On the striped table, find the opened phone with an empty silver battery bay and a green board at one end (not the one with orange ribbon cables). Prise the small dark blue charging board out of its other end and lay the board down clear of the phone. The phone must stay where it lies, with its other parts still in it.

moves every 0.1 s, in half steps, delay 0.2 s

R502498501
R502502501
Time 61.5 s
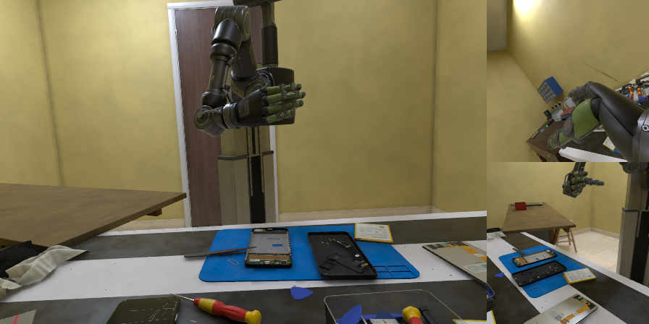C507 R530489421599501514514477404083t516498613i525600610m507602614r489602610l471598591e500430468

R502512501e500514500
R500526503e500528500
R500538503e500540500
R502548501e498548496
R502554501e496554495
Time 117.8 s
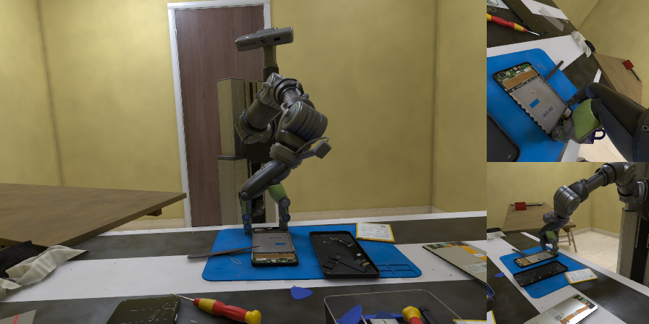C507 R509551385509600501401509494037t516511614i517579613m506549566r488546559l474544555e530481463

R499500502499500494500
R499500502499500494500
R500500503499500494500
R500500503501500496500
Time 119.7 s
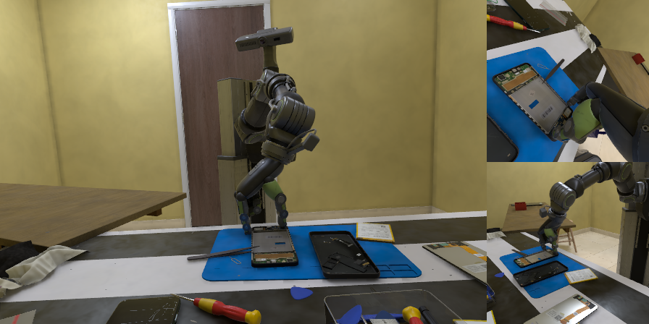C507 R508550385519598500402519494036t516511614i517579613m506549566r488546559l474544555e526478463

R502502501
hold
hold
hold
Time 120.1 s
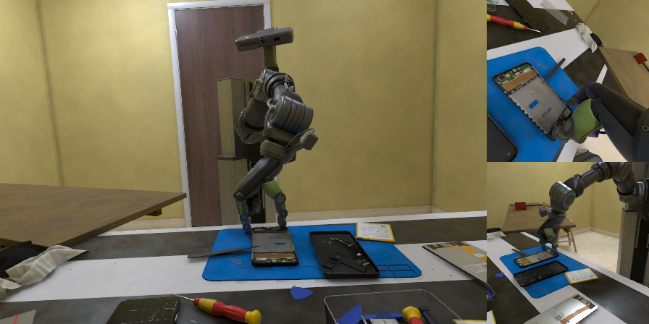C507 R509550385521598500402521494036t516512614i517579613m506549566r488546559l474544555e526477464

R500502500499500494500
R499502502500500490500
R499500502501500488500e477490498
R499502502500500490500
R500502500500500493500
Rt500504499
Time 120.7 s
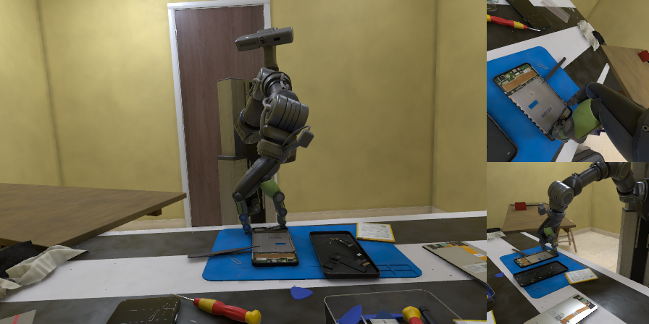C507 R508550385525597500403525494036t516512614i517579613m506549566r488546559l474544555e524476463

hold
Ri500497500
Rt500502500i500497500
Rt500502500i500497500
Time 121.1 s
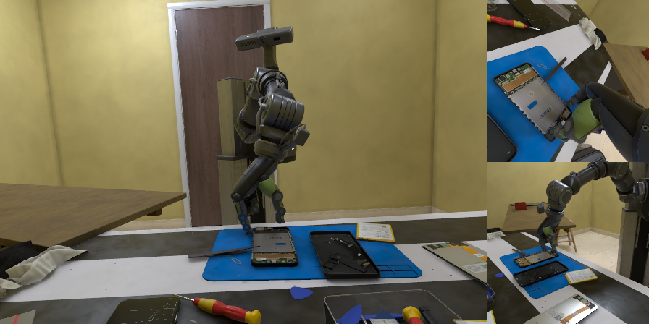C507 R508550385528596500404528494032t516515613i517578613m506549566r488546559l474544555e522475463

Ri500497500
Rt500502500i500497500
Rt500502500i500497500
Rt500502500i500497500
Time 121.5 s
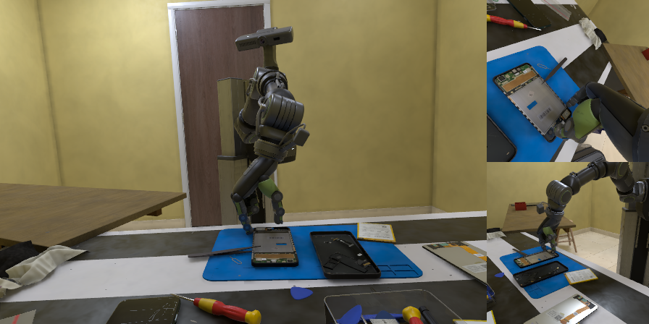C507 R508550385528596500404528494029t516517613i517576613m506549566r488546559l474544555e522475463

Rt500503500i500496500
hold
Rt500503500i500496500
Rt500504500i501495500
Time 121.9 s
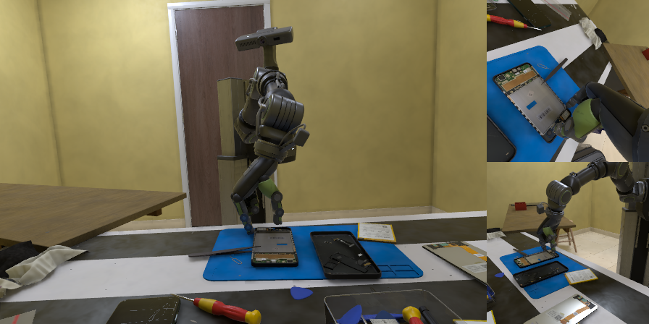C507 R508550385528596500404528494026t516520613i518574613m506549566r488546559l474544555e522475463

Ri501495500
Rt500504500i501495500
Rt500504500i500496500
Rt500504500i500496500
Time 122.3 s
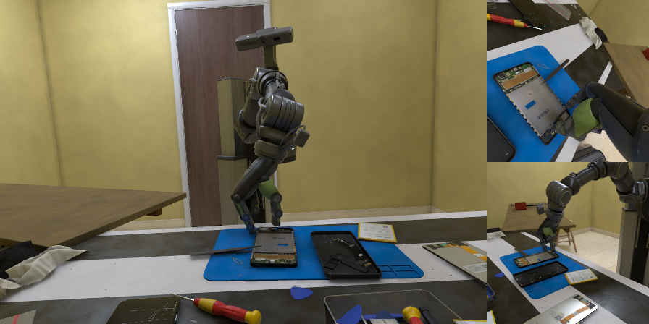C507 R508550385528596500404528494020t516523613i518570613m506549566r488546559l474544555e522475463

Rt500504499i500496499
Rt500504499
Rt500505499i500496499
Rt500505500i500498500
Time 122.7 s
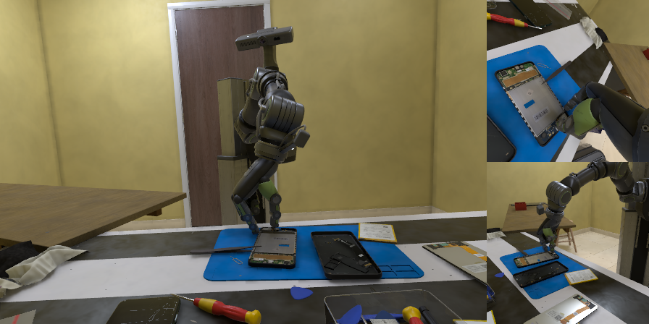C507 R508550385528596500404528494013t517527613i519564612m506549566r488546559l474544555e522475463

R500498503t500505500i500498500
Rt500505500i500499500
Ri500498500
Rt500504500i500498499
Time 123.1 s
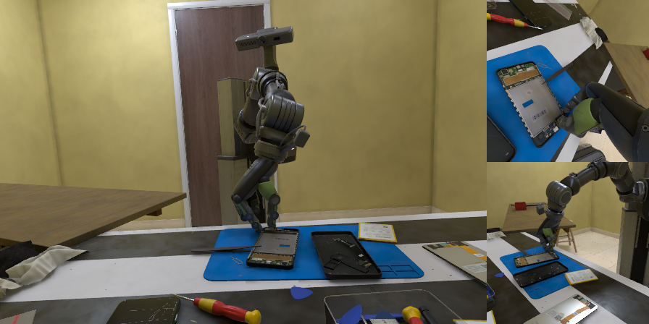C507 R508550385528596500404528494005t517533612i520559611m506549566r488546559l474544555e522475463

Rt500503500i500498499
Rt500504500i500498499
R499492502499502502500t500497501i498513503m500501505r500500504l500500503
R498482503498506503500t499491501i497519504
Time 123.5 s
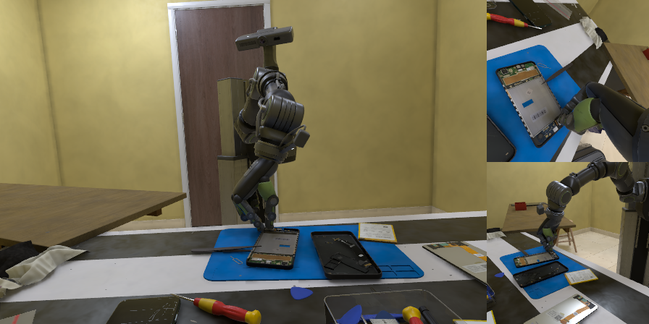C507 R508550385528596500404528494000t517537612i521553610m506549566r488546559l474544555e522475463

R499478504498510506500t500486501i497523503
R502478504499514509500t500483501i498520501m500500501
R506484502496516512500t500482500i498519499
R512492501495520514500
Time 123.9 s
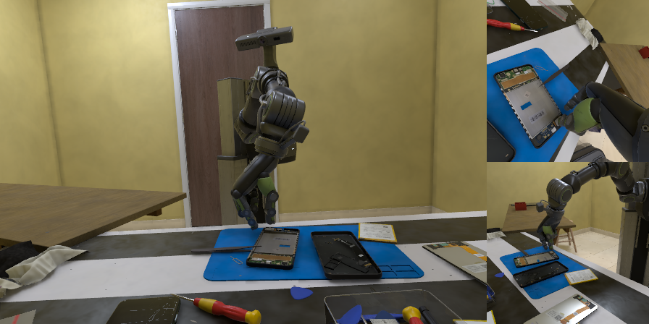C507 R508548385526597498403526497012t516531613i518568613m506550571r488546563l474544557e523475464

R516498502497522515500
R519502501497522515500
R519504501498520513500
R519506501496518512500
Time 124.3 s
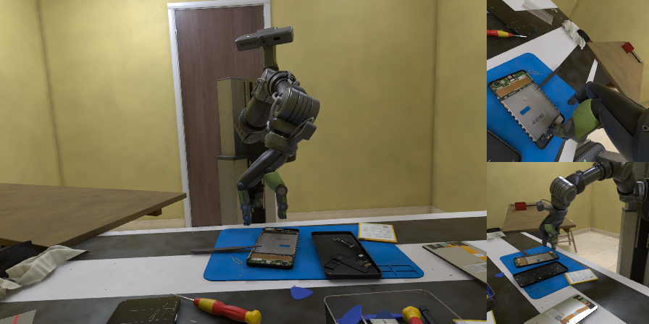C507 R510546385516598493402517510036t516514613i517583613m507550571r488546563l474544558e528478463

R518508503497514508500
R515506503499508504500
R509504501
R503504500
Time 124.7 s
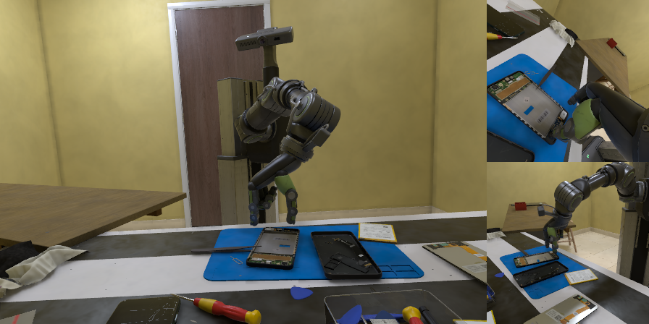C507 R513548385507599490403509523037t516513613i517583613m507550571r488546563l474544558e531485462

hold
hold
R499498504
hold
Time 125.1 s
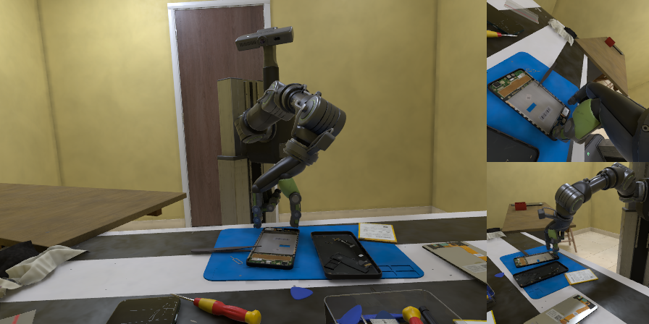C507 R514549385506599490403508524037t516513613i517583613m507550571r488546563l474544558e531487461

hold
hold
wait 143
R500502503
R500504503
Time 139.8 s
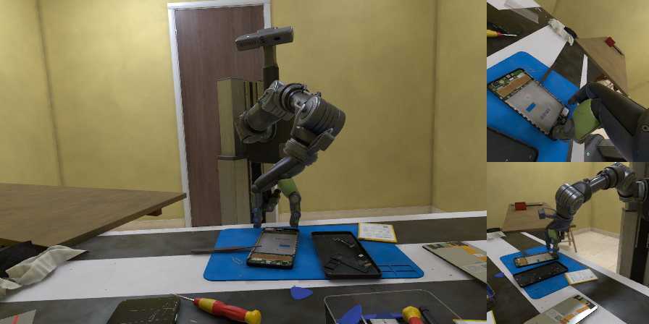C507 R514549385506599490403508524037t516513613i517583613m507550571r488546563l474544558e531486461

R500506503
R499506502
R499504502
R499502502
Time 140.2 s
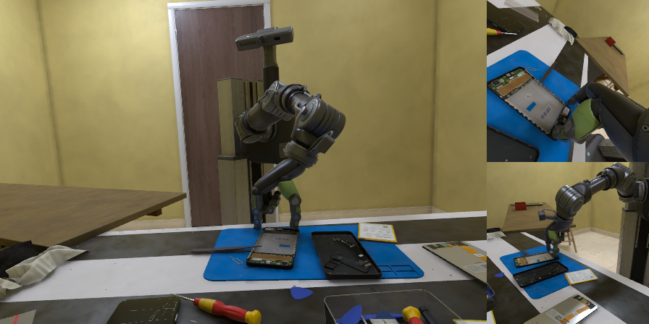C507 R514550385506599490403508524037t516513613i517583613m507550571r488546563l474544558e531487461

hold
R498500503
R498502503
hold
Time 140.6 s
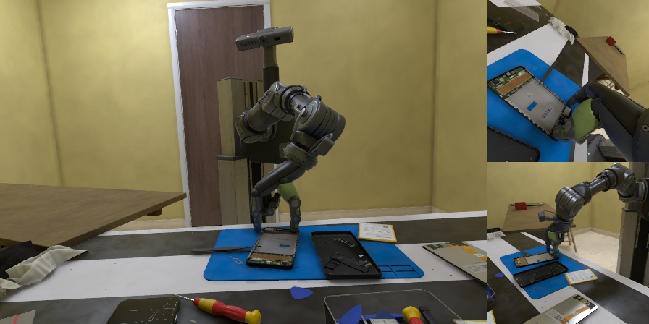C507 R514551385506599490403508524037t516513613i517583613m507550571r488546563l474544558e531487461

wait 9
Rt501501500
hold
Rt500503500i500498500
Rt500508500i500494500
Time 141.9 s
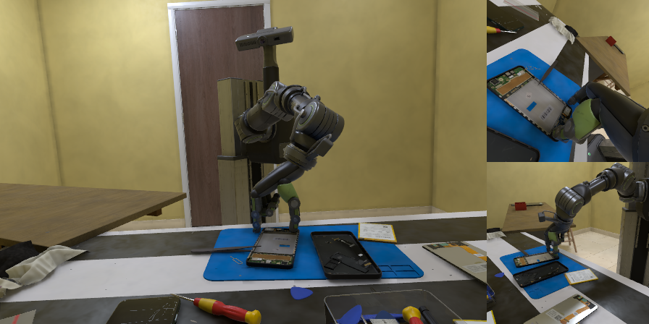C507 R514551385506599490403509524038t516513613i517583613m507550571r488546563l474544558e531487461

R499500502t500512500i501494500
Rt500503500i500497500
Rt500504499i500497500m500500498r500500498l500500499
Rm500499497l500500498
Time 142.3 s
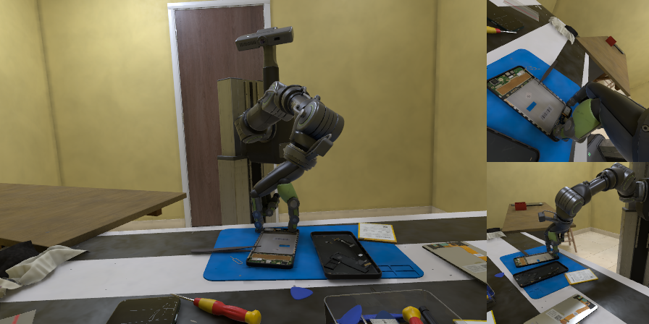C507 R514551385506599490403509524033t516515614i517578613m507550571r488546563l474544558e531487461

R500500503t501505500r500500498
Rm500500497r500500498l500500498
hold
Ri500499500
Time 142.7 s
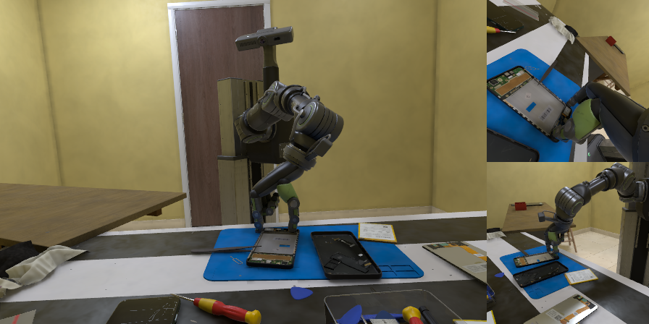C507 R514551385506599490403509524033t516514613i517577613m507549568r488546561l474544556e531487461

Rm500500499r499500499
hold
hold
Rl500500499
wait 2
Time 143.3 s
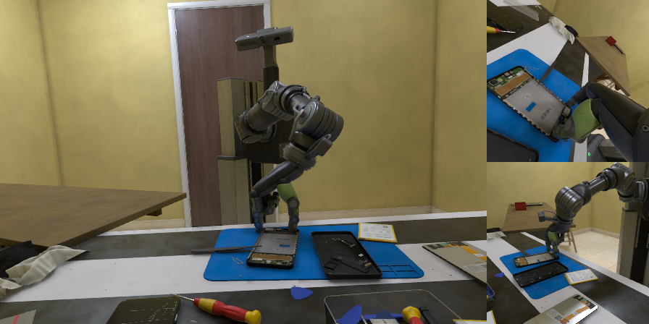C507 R514551385507599490403509524033t516514614i517577613m507550566r488546559l474544555e531487461

hold
hold
Rt500505499
hold
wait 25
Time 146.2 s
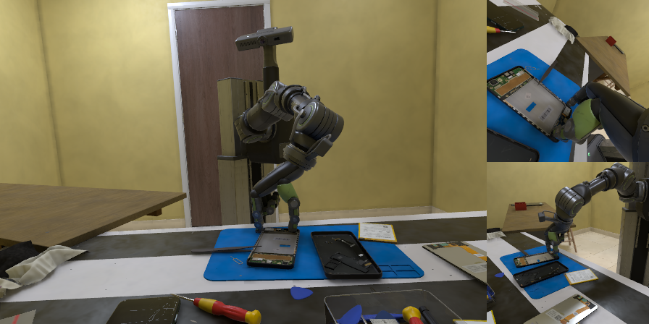C507 R514551385506599490403509524034t516514613i517577613m507550566r487546559l474544554e531487461

hold
Rt500505500
hold
hold
hold
hold
hold
R499500502
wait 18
Rt501505500
hold
hold
hold
hold
hold
hold
hold
hold
R500500503498500499500
R500498503498500496500
R499498502499500494500
R499498502499500494500t500506500
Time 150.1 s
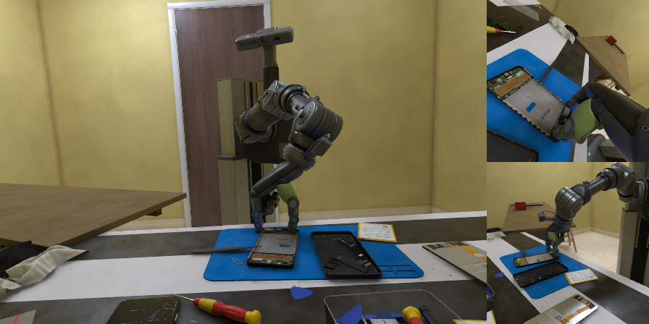C507 R514551385507599490403510524034t517514613i517577613m507550566r487546559l474544554e531486461

R499498502497500493500t500505500
hold
R499500502498500496500
Rt501505500
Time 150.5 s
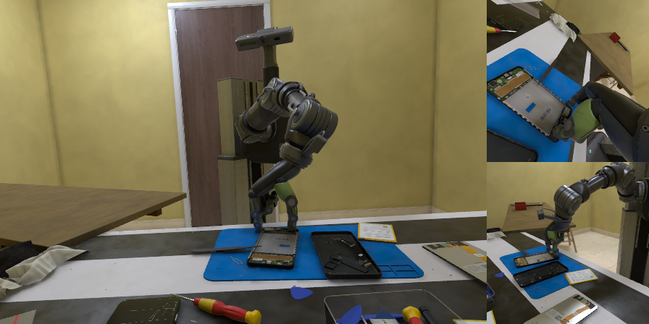C507 R513551385511599488404514524033t516514614i517577613m507550566r487546559l474544554e530484462

R502500501
R502500501
hold
hold
hold
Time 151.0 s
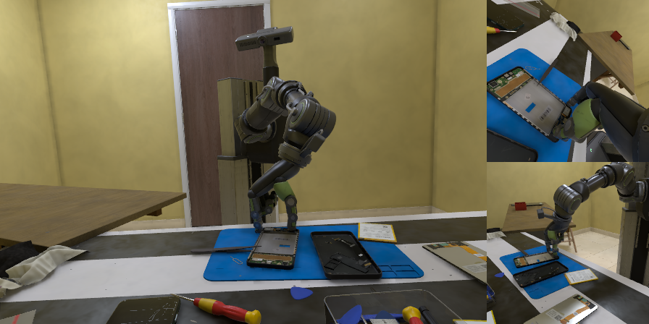C507 R513551385512599488404515523033t516514614i517578613m507550566r487546559l474544554e530484462

R500500503500500497500
R499500502499500494500
R499498502499500494500
R499500502497500493500
R499500502497500493500t500505499
R500500503499500494500
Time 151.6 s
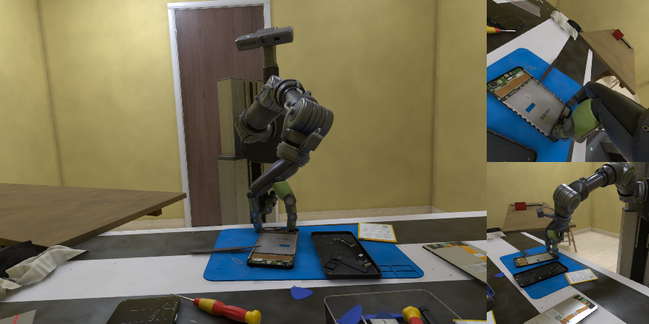C507 R513551385514598488404517523033t516514614i517577613m507550566r487546559l474544554e530483462

R502500501501500496500
hold
Ri500498500
hold
